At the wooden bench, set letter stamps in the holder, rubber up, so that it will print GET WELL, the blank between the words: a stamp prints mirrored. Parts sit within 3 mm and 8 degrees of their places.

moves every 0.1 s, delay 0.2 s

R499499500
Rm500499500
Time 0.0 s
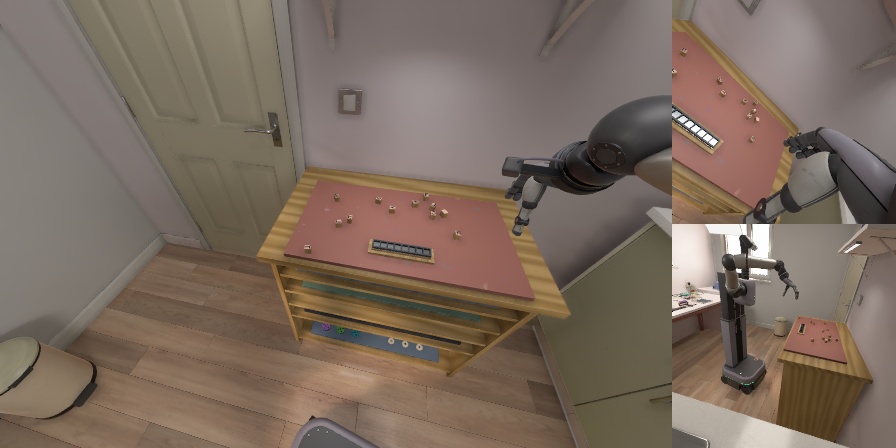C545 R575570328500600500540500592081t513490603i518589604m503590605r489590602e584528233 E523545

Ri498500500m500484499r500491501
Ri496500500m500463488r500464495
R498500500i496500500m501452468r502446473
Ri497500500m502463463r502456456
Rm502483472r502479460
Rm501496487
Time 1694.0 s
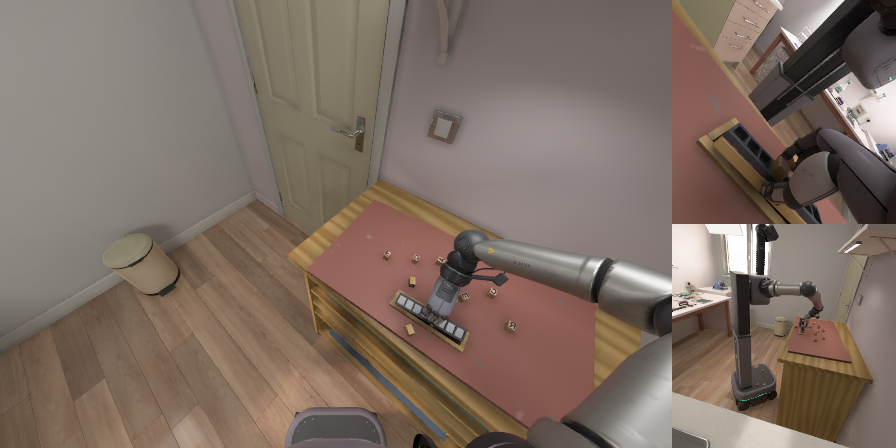C548 R557647305500600500440500420017t512519605i513559606m506537562r492534555e596564270 E500548

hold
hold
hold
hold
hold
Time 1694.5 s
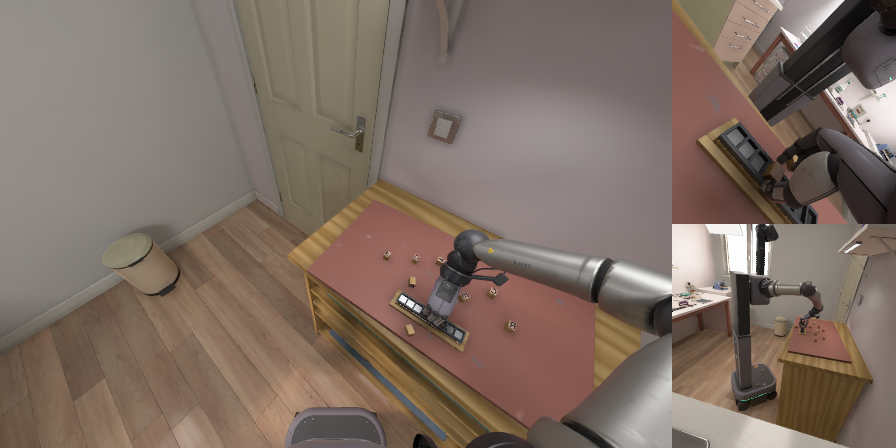C548 R557647305500600500440500420014t512520605i513558605m506537562r492534555e596564270 E500548

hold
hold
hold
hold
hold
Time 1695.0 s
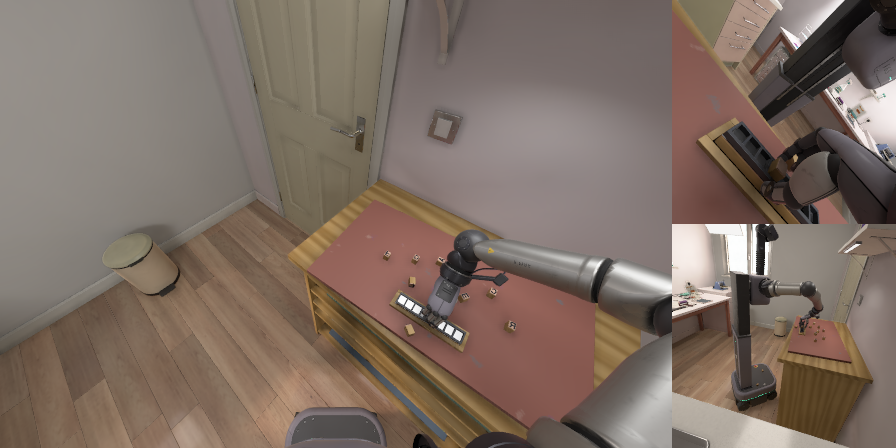C548 R557647305500600500440500420015t512520605i513559605m506537562r492534555e596564270 E500548

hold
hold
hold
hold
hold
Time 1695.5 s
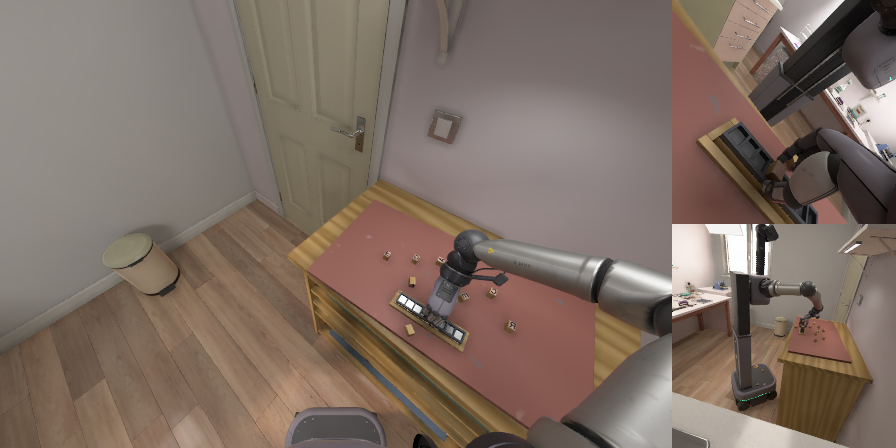C548 R557647305500600500440500420015t512520605i513558605m506537562r492534555e596564270 E500548

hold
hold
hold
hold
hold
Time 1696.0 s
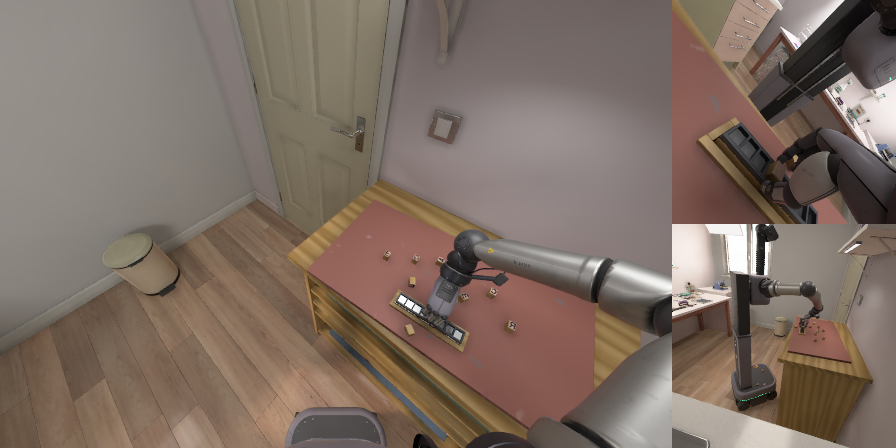C548 R557647305500600500440500420015t513520605i513558605m506537562r492534555e596564270 E500548

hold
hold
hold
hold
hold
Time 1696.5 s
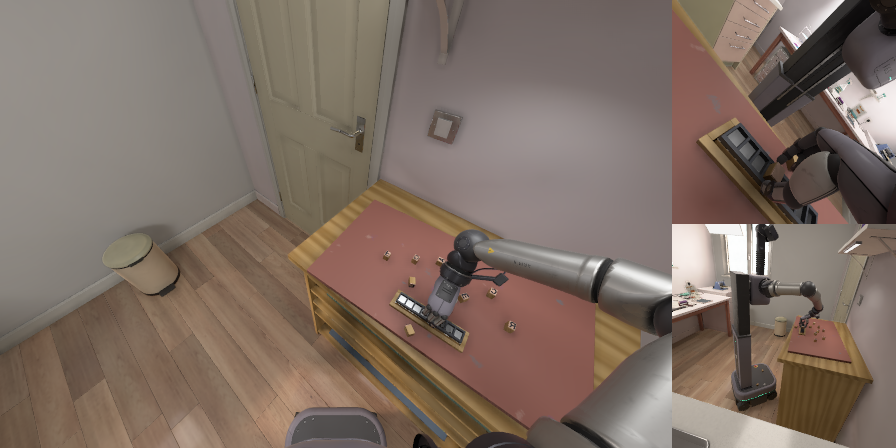C548 R557647305500600500440500420015t513520605i513558605m506537562r492534555e596564270 E500548

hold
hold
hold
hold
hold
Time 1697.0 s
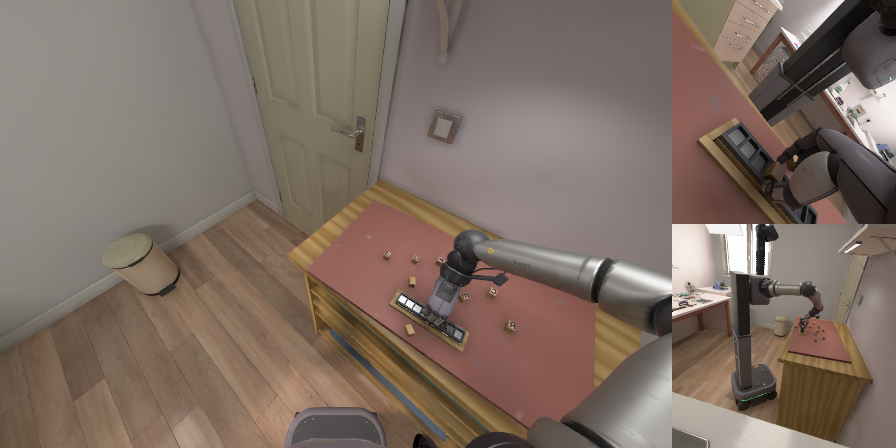C548 R557647305500600500440500420015t513520605i513558605m506537562r492534555e596564270 E500548

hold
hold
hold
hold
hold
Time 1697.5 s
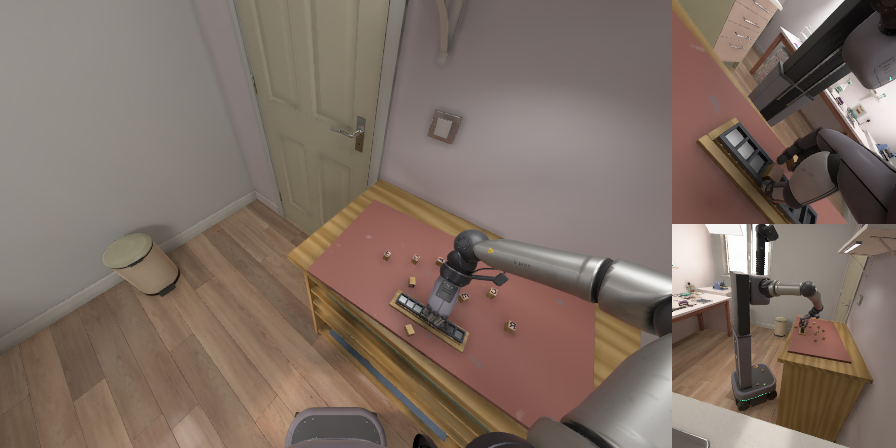C548 R557647306500600500440500420015t513520605i513558605m506537562r492534555e596564270 E500548

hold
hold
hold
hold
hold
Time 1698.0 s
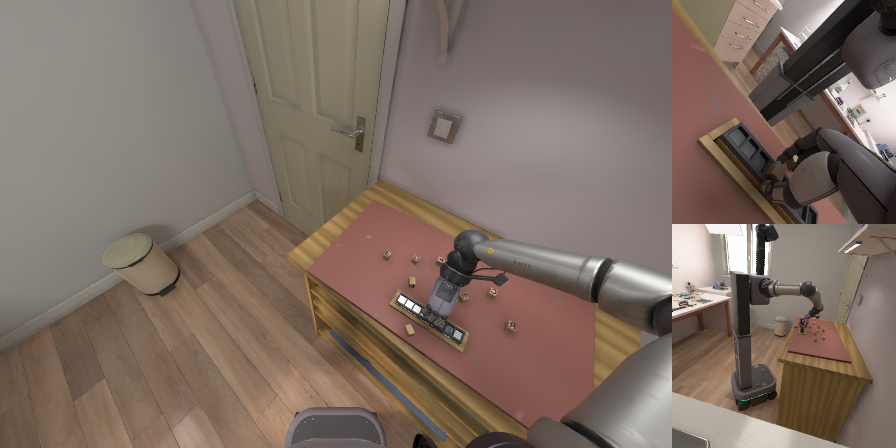C548 R557647305500600500440500420015t513520605i513558605m506537562r492534555e596564270 E500548

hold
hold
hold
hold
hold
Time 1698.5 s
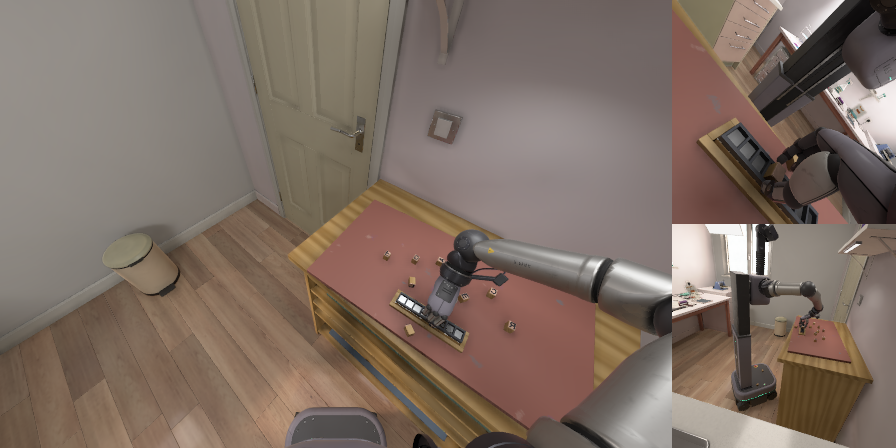C548 R557647305500600500440500420015t513520605i513558605m506537562r492534555e596564270 E500548

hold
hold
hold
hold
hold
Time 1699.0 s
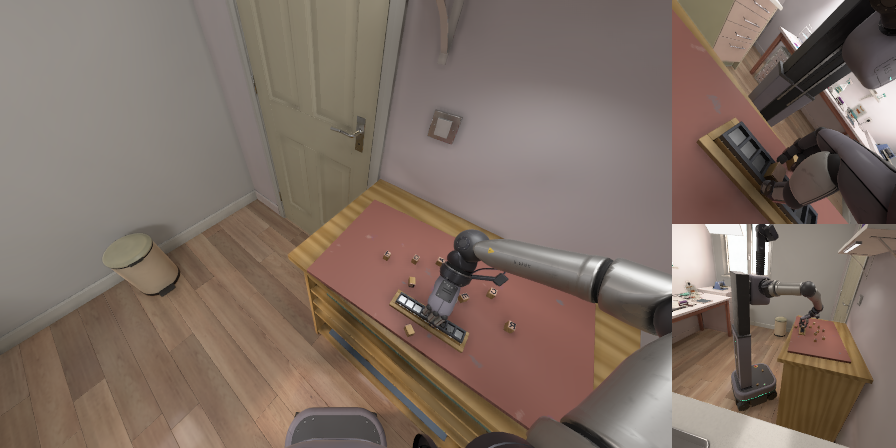C548 R557647305500600500440500420015t513520605i513558605m506537562r492534555e596564270 E500548

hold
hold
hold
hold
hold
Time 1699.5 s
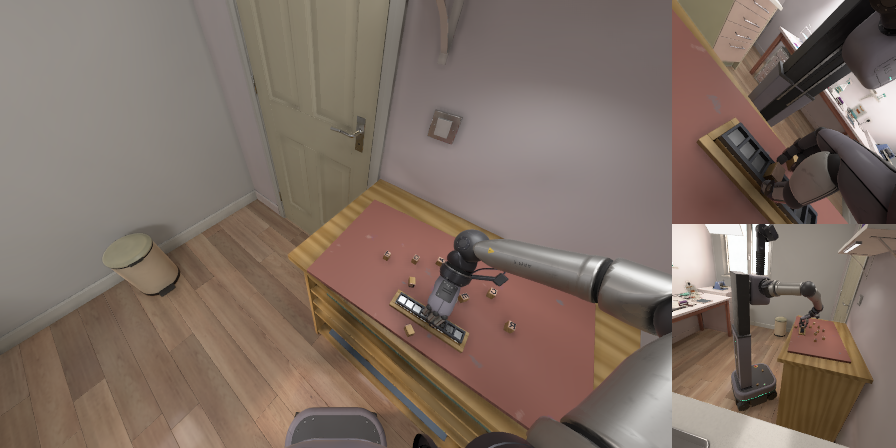C548 R557647305500600500440500420014t513520605i513558605m506537562r492534555e596564270 E500548

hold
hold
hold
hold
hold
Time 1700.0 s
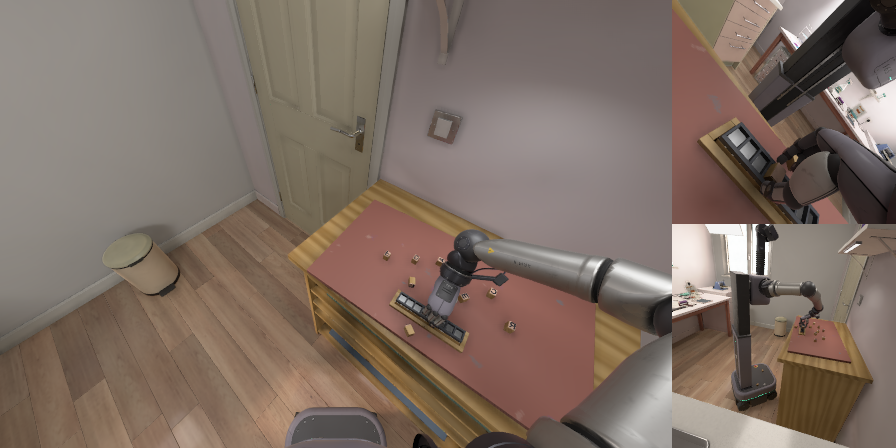C548 R557647305500600500440500420015t513520605i513558605m506537562r492534555e596564270 E500548

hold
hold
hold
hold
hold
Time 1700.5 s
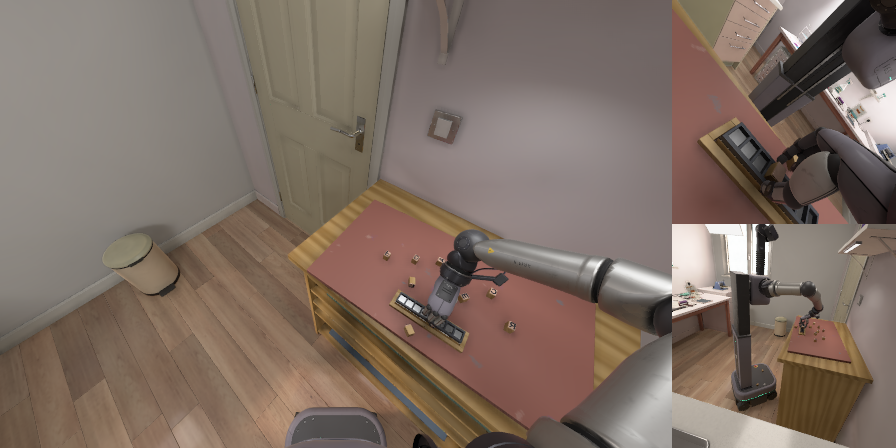C548 R557647305500600500440500420015t513520605i513558605m506537562r492534555e596564270 E500548

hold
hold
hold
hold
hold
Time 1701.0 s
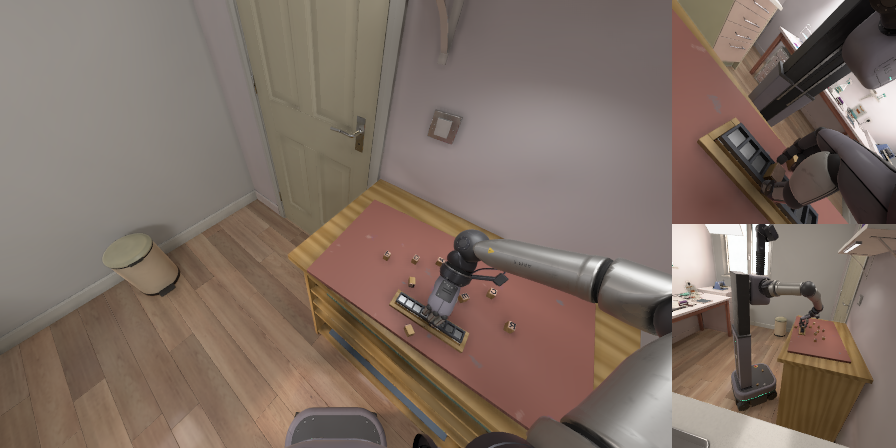C548 R557647305500600500440500420014t513520605i513558605m506537562r492534555e596564270 E500548

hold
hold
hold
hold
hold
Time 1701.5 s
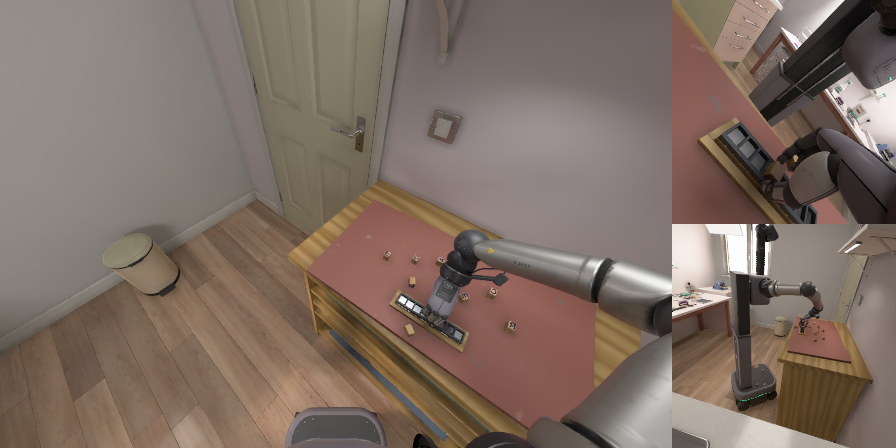C548 R557647305500600500440500420014t513520605i513558605m506537562r492534555e596564270 E500548

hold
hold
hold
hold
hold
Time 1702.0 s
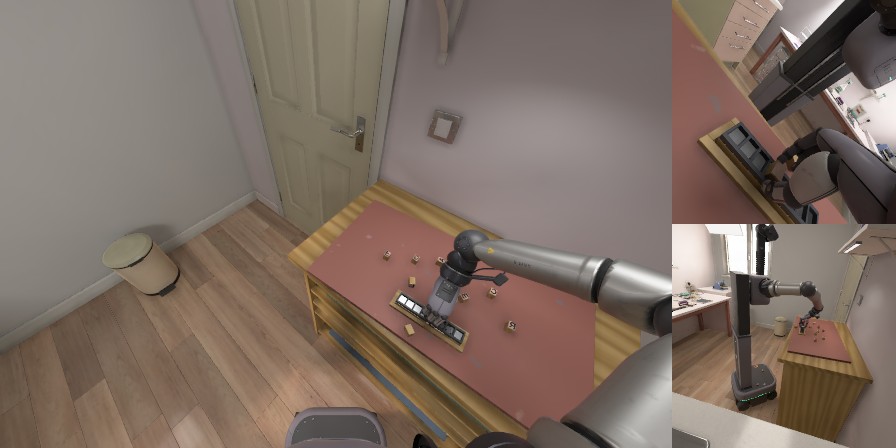C548 R557647305500600500440500420014t513520605i513558605m506537562r492534555e596564270 E500548

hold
R498500499
hold
hold
R498499499
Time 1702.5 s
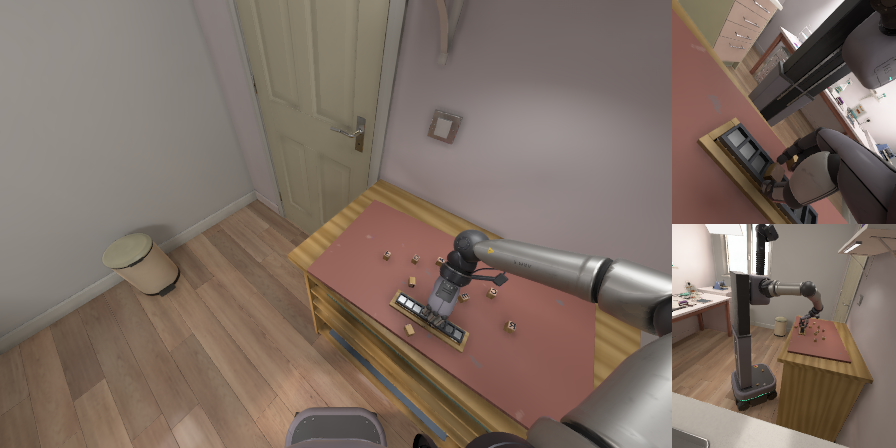C548 R557647305500600500440500420015t513520605i513558605m506537562r492534555e596564270 E500548

hold
hold
hold
hold
hold
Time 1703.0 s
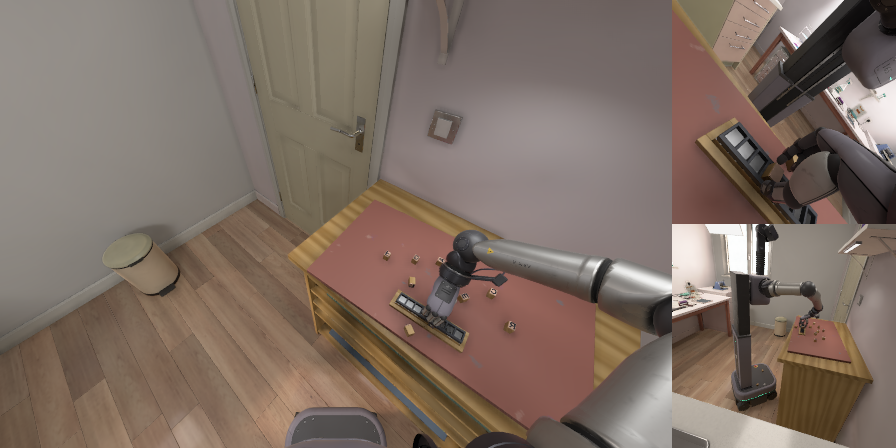C548 R557647305500600500440500420015t513520605i513558605m506537562r492534555e596564270 E500548

hold
hold
hold
hold
hold
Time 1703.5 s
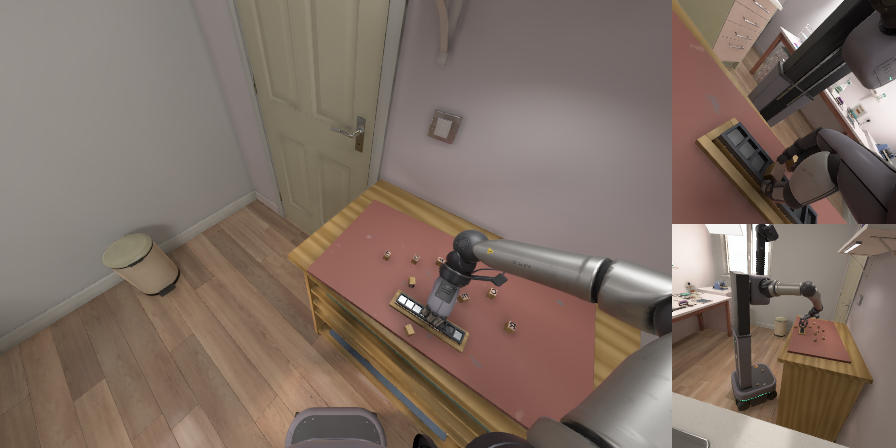C548 R557647305500600500440500420015t513520605i513558605m506537562r492534555e596564270 E500548

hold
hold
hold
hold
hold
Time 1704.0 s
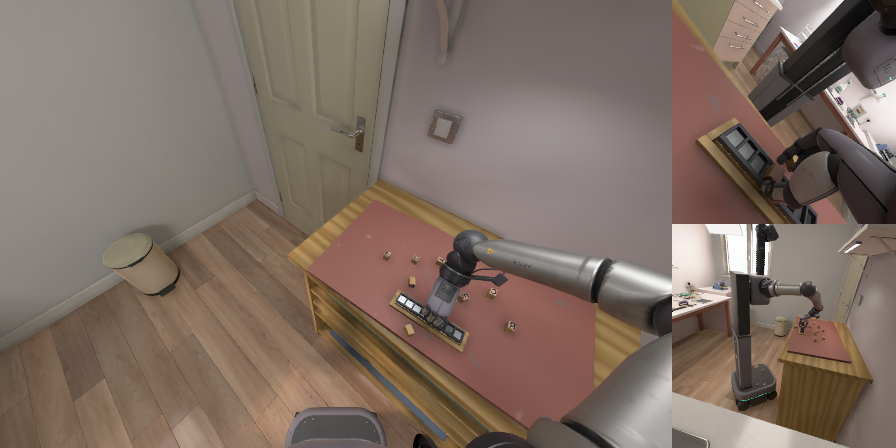C548 R557647305500600500440500420015t513520605i513558605m506537562r492534555e596564270 E500548

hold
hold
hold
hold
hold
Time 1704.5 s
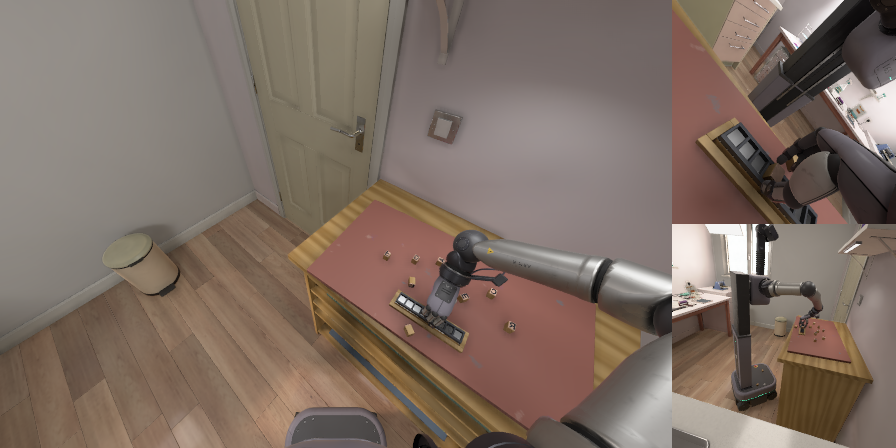C548 R557647305500600500440500420015t513520605i513558605m506537562r492534555e596564270 E500548

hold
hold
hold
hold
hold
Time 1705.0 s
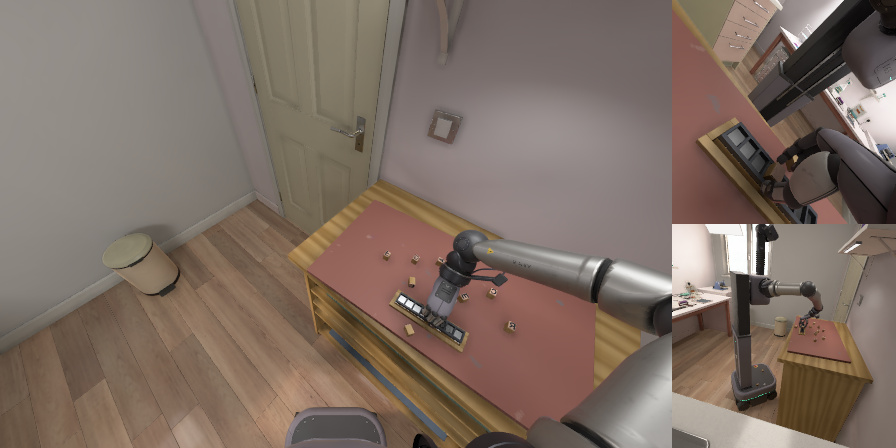C548 R557647305500600500440500420015t513520605i513558605m506537562r492534555e596564270 E500548

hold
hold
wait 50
R500499500
R500499501500501500500
hold
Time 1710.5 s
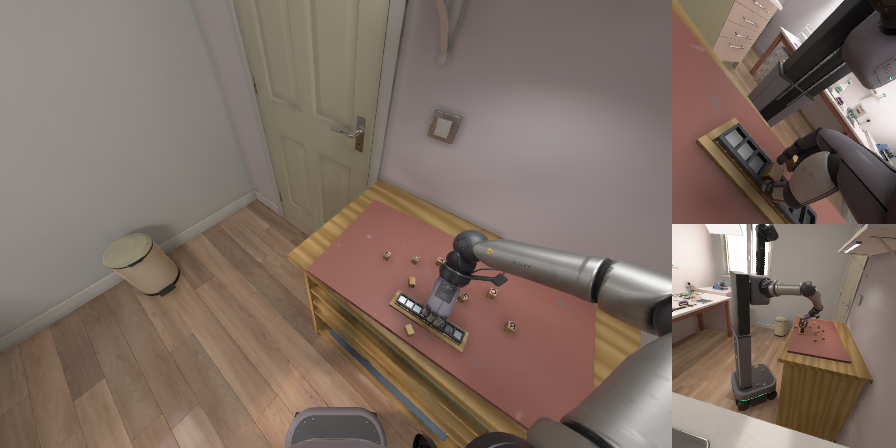C548 R557647305500600500440500420014t513520605i513558605m506537562r492534555e596564270 E500548

hold
hold
Rt500505500i500496500
Rt500506500i500495500
Ri500495500
Rt500503499i500498499
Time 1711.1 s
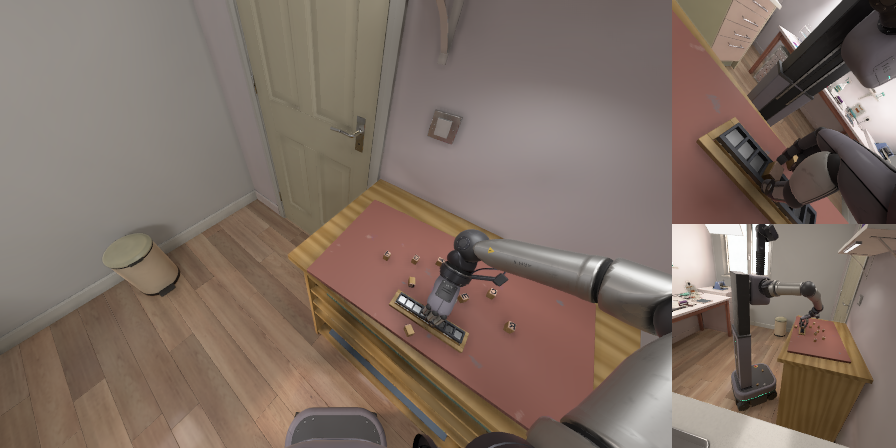C548 R557646306500600500439500421012t513522605i513556605m506537562r492534555e596564270 E500548

Rt501509497i501492497m500500498r500500499
Rt501514495i502487495m500500497r500500497
Rt501515495i502486495
Rt501516495i502485495m500500497
Rm500500497r500500498
Rr500500498
Rm500500497r500500498
Rr500500498
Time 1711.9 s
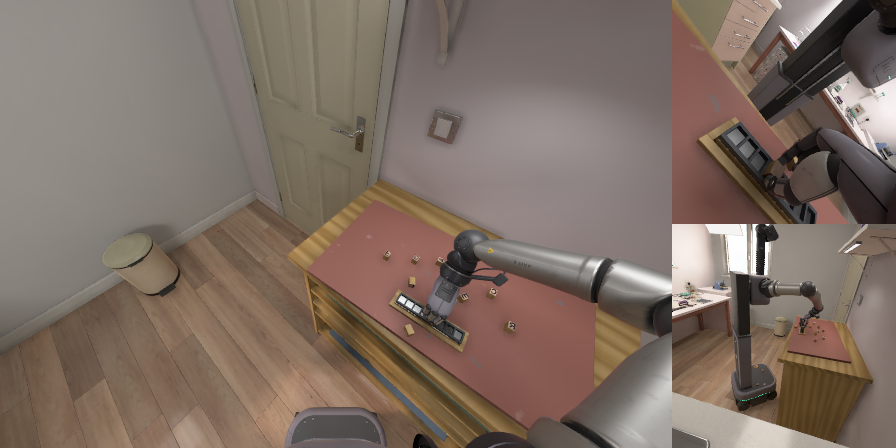C548 R557647306500600500439500421006t513526604i513553605m506537558r492534552e596564270 E500548

hold
Rm500500498r500501498
hold
hold
R500500499m500501498r500501499
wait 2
R499500499501500499500
R498500499503500498500
R498500499504500497500
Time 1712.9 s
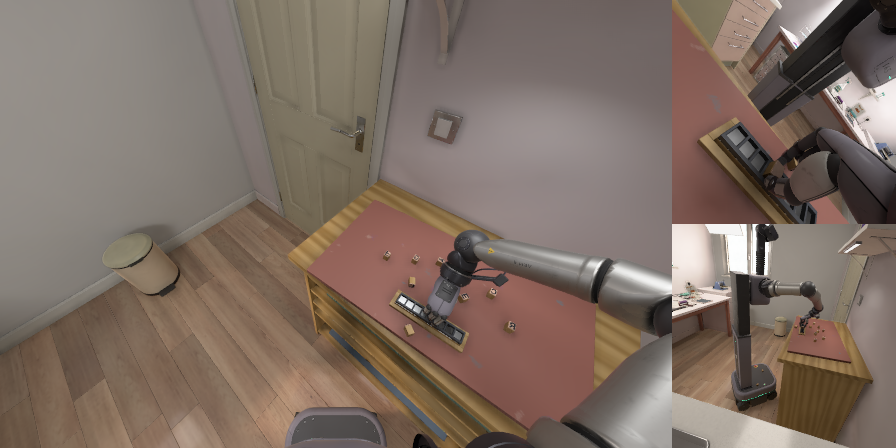C548 R557647306500600500439500421007t513526604i513553605m506538553r492536548e596565270 E500548

R498500499505500497500
R498500498504500497500
hold
Rr500501499
hold
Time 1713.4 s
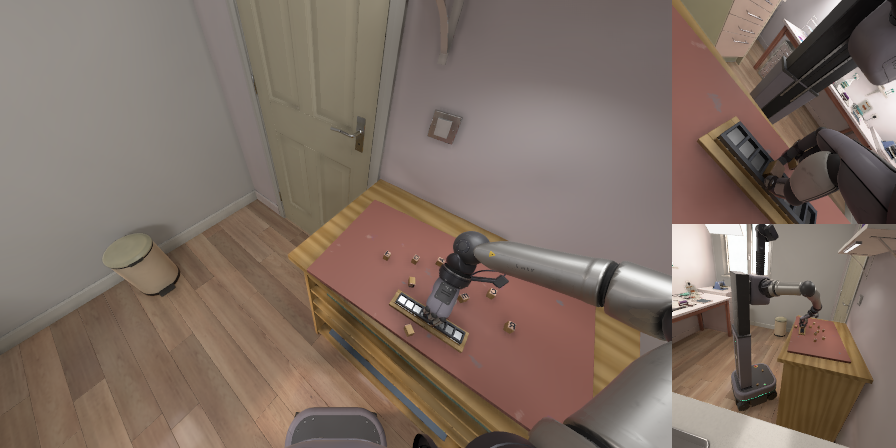C548 R557647306503600505439506421007t512526604i513553605m506538552r492536548e597564268 E500548

hold
hold
hold
hold
hold
hold
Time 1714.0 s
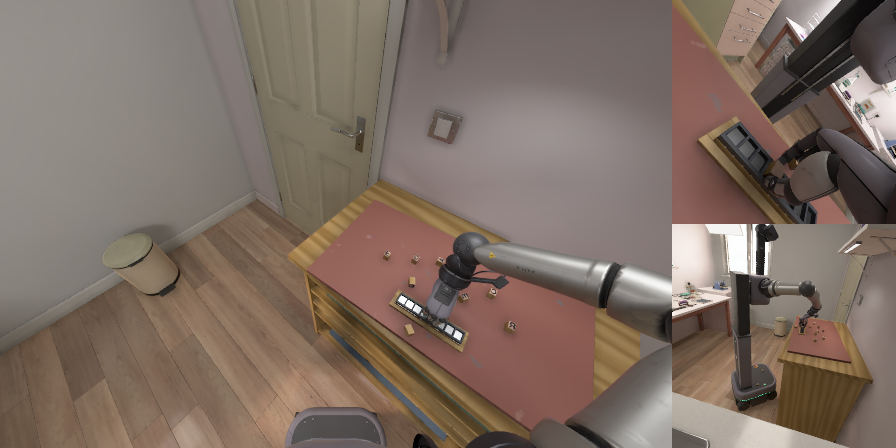C548 R557647305504600506439507421007t512526604i513553605m506538552r492537547e597564268 E500548

hold
hold
hold
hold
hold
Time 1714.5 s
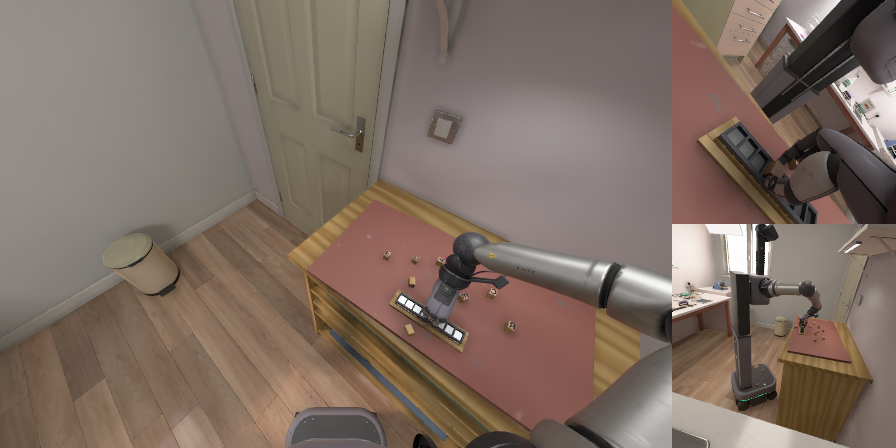C548 R557647305504600506439507421007t512526604i513553605m506538552r492537547e597564268 E500548

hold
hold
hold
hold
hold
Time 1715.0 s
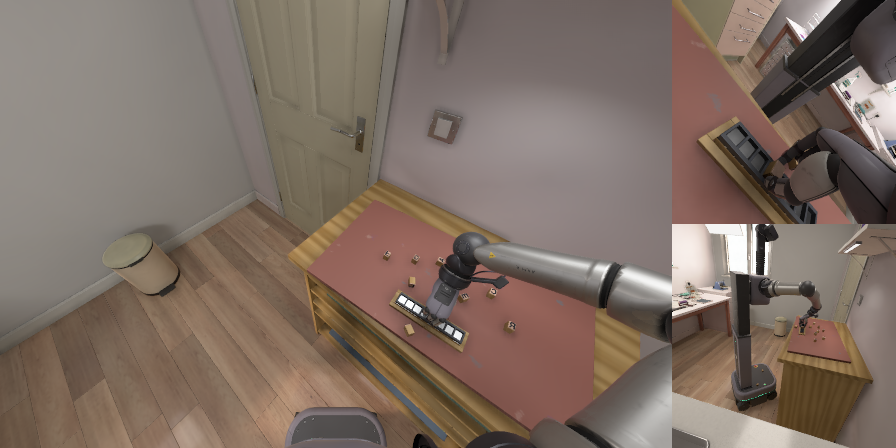C548 R557647305504600506439507421007t512526604i513553605m506538552r492537547e597564268 E500548

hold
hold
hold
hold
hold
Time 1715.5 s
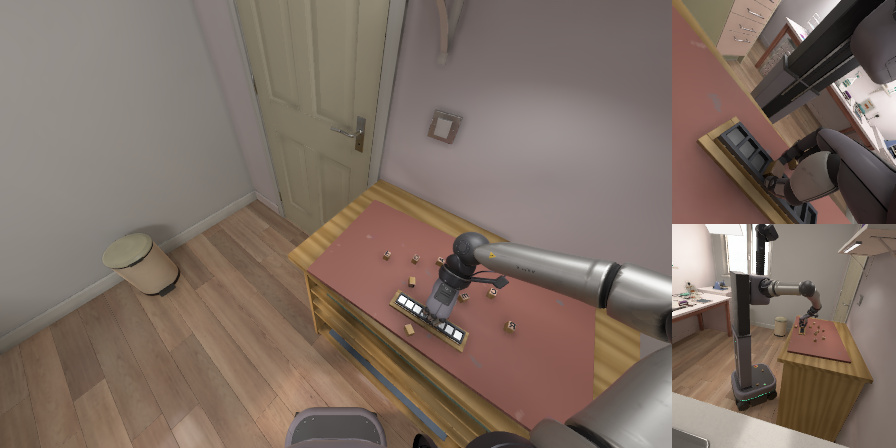C548 R557647305504600506439507421007t512526604i513553605m506538552r492537547e597564268 E500548

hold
Rt503516494
hold
hold
Rt502516495
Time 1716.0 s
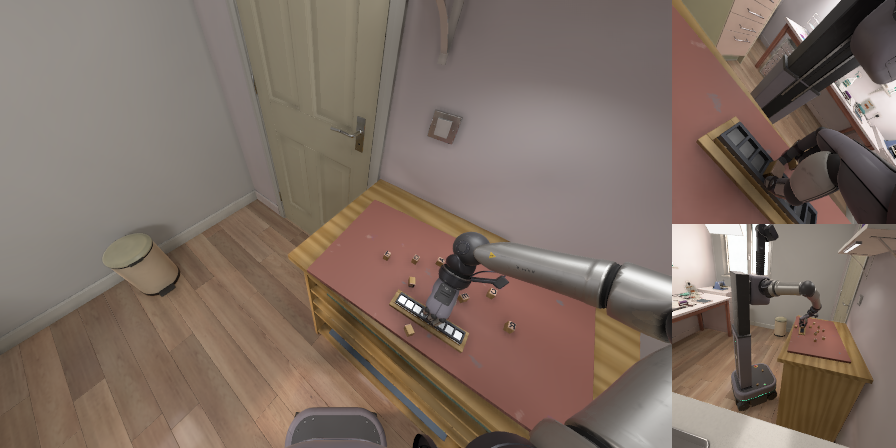C548 R557647305504600506439507421007t512526604i513553605m506538552r492537547e597564268 E500548

hold
hold
hold
hold
hold
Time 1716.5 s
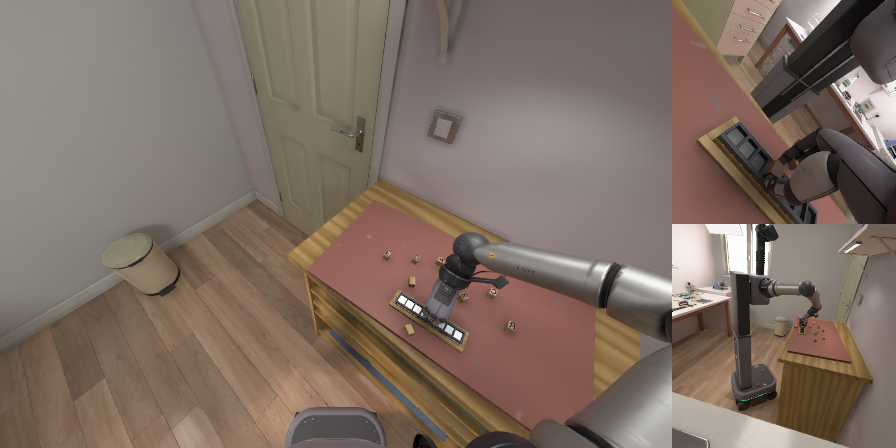C548 R557647305504600506439507421007t513526604i513553605m506538552r492537547e597564268 E500548

hold
hold
R500500500498500501500
R500500501497500502500
R501501501496500503500
R501501501496500504500
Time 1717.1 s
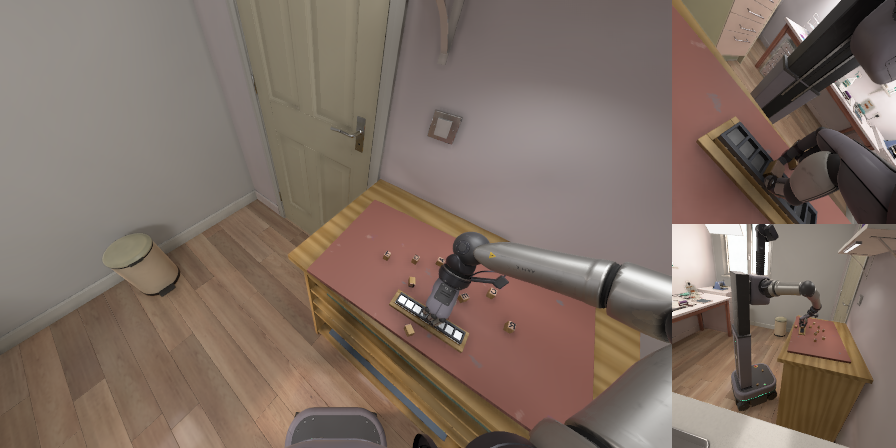C548 R557647305504600505439507421007t513526604i513553605m506538552r492537547e597564268 E500548

hold
R500500500498500501500
hold
R499500500499500500500
hold
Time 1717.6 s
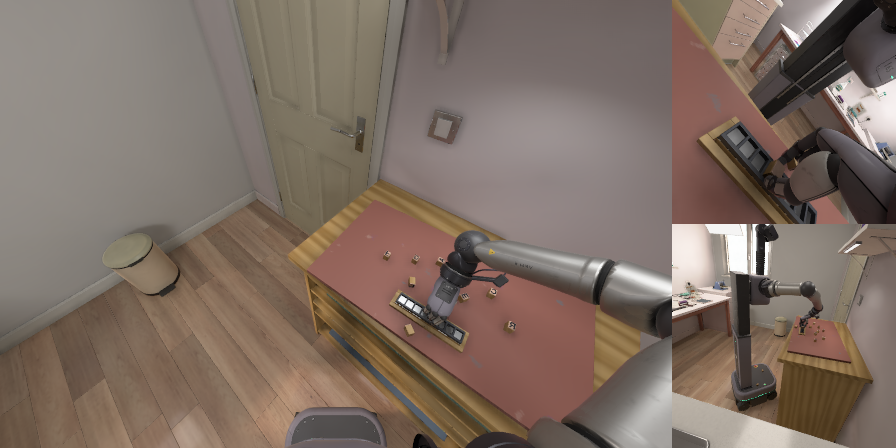C548 R557647306500600501439501421007t513526604i513553605m506538552r492537547e596565270 E500548

hold
hold
hold
hold
hold
hold
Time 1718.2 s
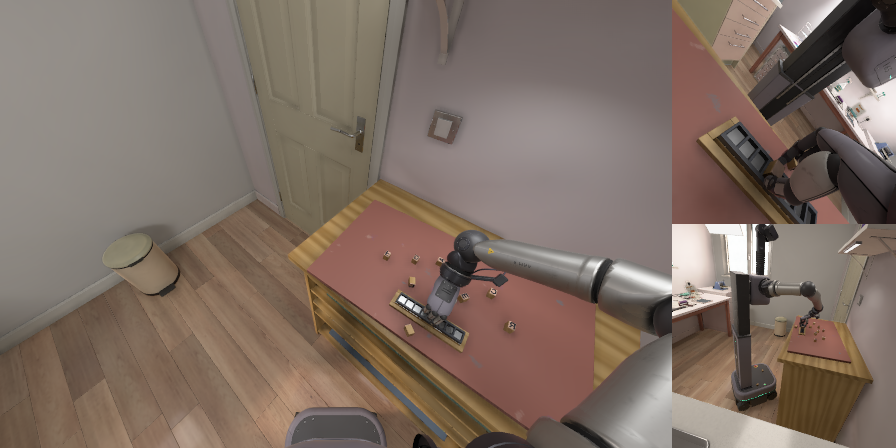C548 R557647306500600500439500421007t513526604i513553605m506538552r492537547e596565270 E500548

hold
hold
hold
hold
hold
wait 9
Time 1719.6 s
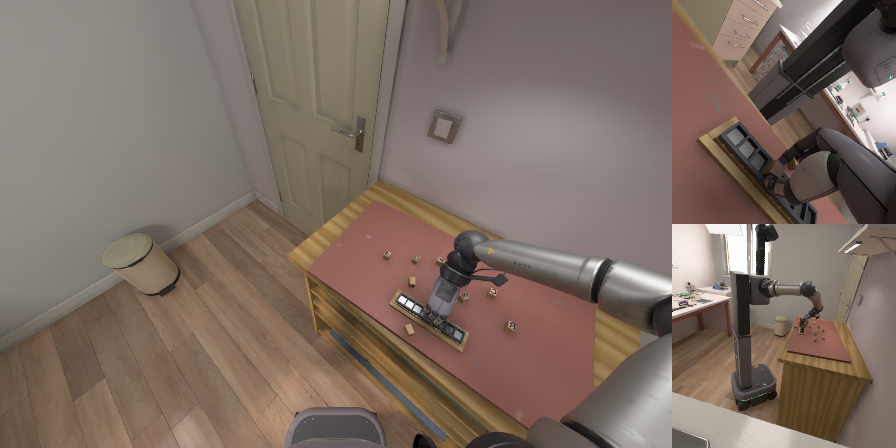C548 R557647306500600500439500421007t513526604i513553605m506538552r492537547e596565270 E500548

hold
Rt501515494
hold
hold
hold
hold
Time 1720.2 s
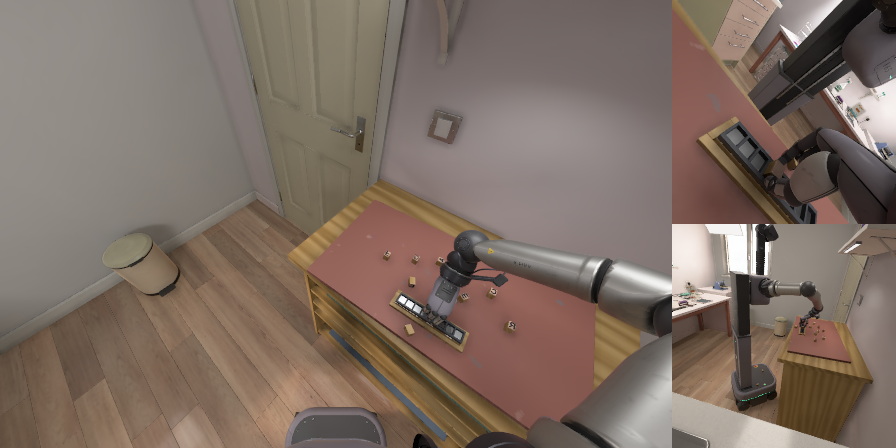C548 R557647306500600500439500421007t512526604i513553605m506538552r492537547e596565270 E500548

Rt502515495
hold
hold
hold
hold
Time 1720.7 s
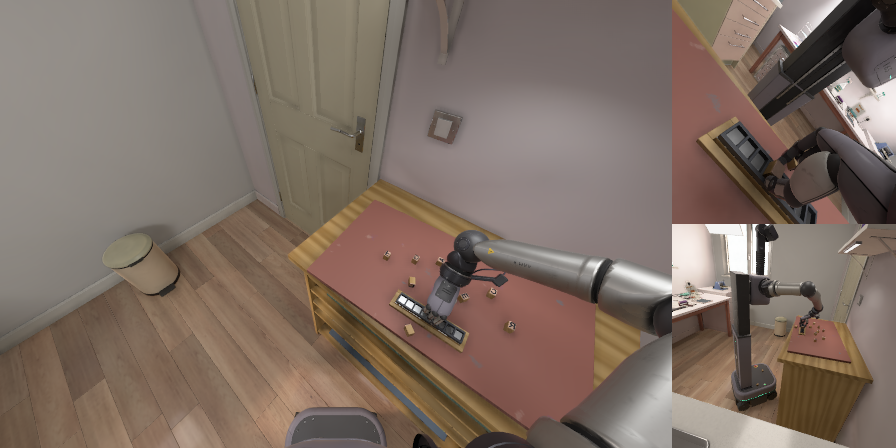C548 R557647306500600500439500421007t512526604i513553605m506538552r492537547e596565270 E500548

hold
hold
hold
hold
Rt501508498i502492498
Rt500501500i500499500
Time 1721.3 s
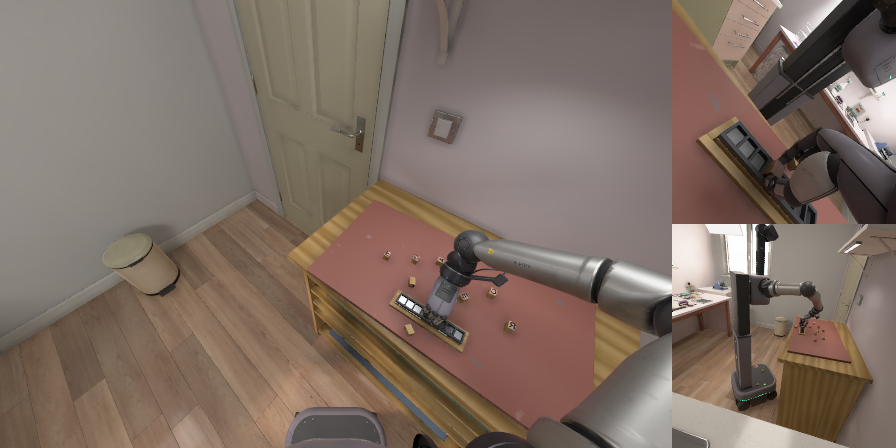C548 R557647306500600500439500421007t512526604i513553605m506538552r492537547e596565270 E500548

Rt500499500i500501500
R500499500t500498500i500502500
hold
hold
Rt500499500
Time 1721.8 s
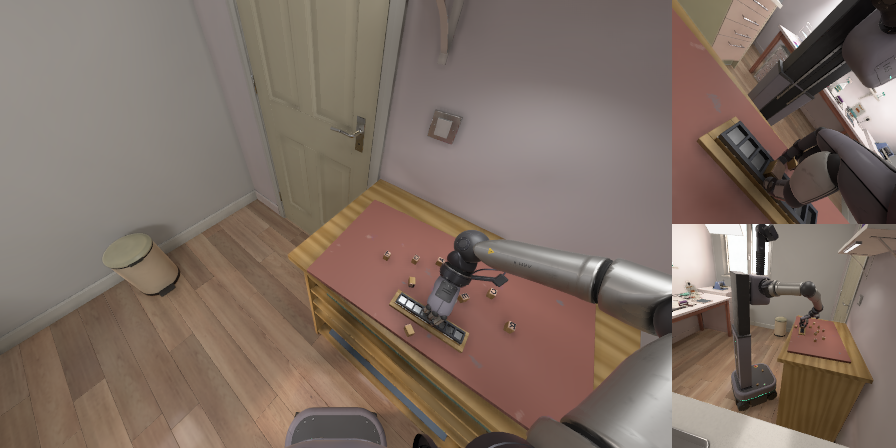C548 R557647306500600500439500421010t512524604i513555605m506538552r492537547e596565270 E500548

Rt500499500m500499503r500499503
Rt500499500i499501500m500499505r500498505
Rt500499500
Ri500501500m500500505r500499504
Rt500499500m500500502r500499503
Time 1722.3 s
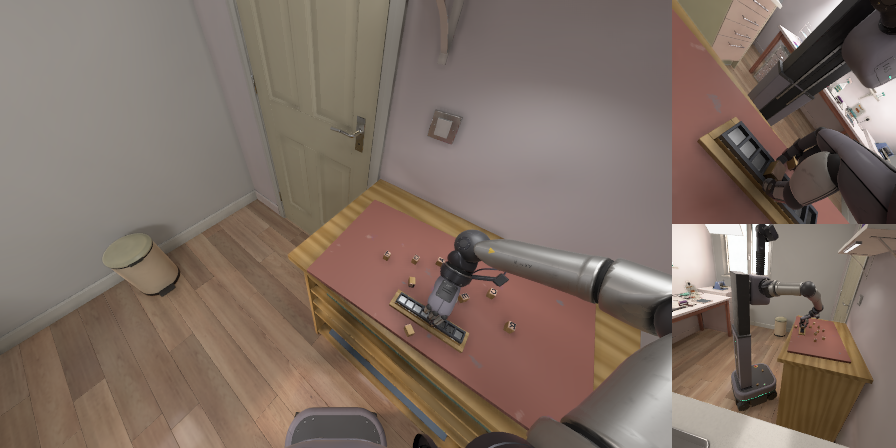C548 R558647306500600500439500421012t512522604i513557605m506537555r492536549e596564270 E500548

Rm499500502
Rm499500502
Rr500500501
Rm500500502r500500501
Rm500500502r500500501
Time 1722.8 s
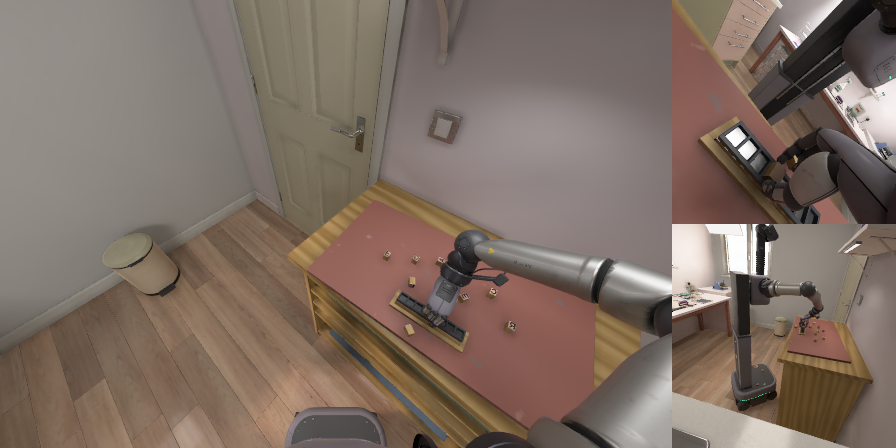C548 R558647306500600500439500421014t512521604i513558605m505537559r492534554e596564270 E500548

Rr500500501
hold
hold
hold
hold
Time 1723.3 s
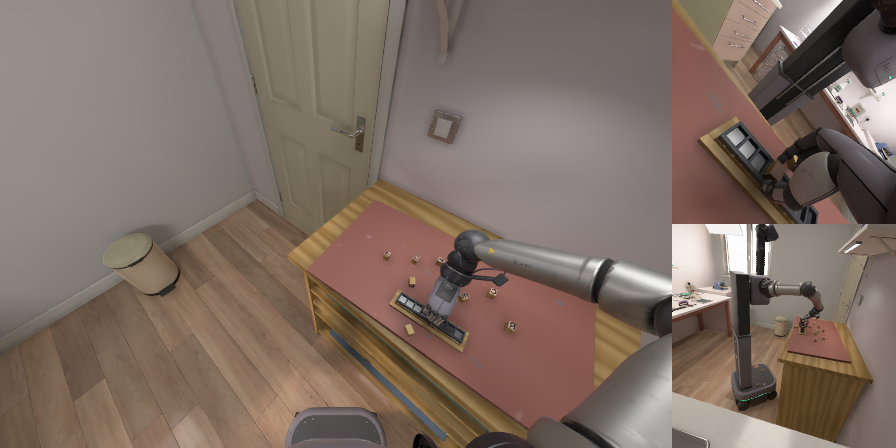C548 R557647306500600500439500421014t512521604i513558605m505536562r492534555e596564270 E500548

Rt501499500i499500500
Rt501504499i501495499
Rt501510498i501490498m500500498r500500498
Rt501514497i502487497m500500497
Rt501510498r500500497
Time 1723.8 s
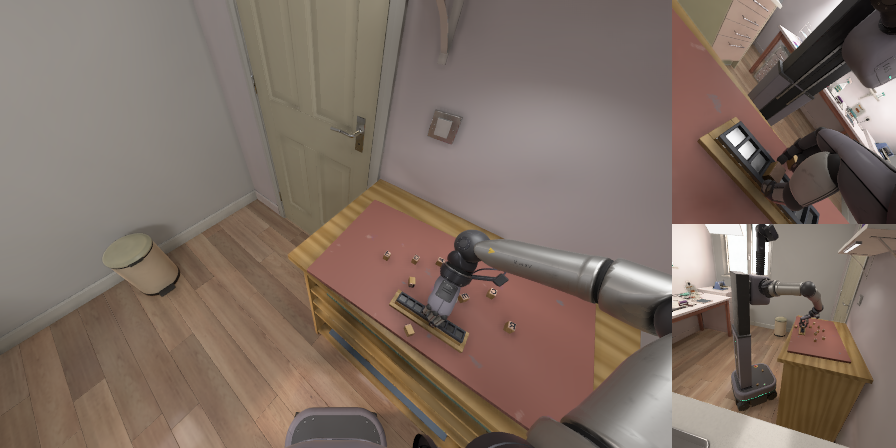C548 R558647306500600500439500421014t513521604i513558605m505536562r492534555e596564270 E500548

Rt500502500i500497499m500500497
Rt499496501i499503500m500500497r500500498
Rm500500498r500501499
Rm500500501r500500501
Rt500499500m500500503
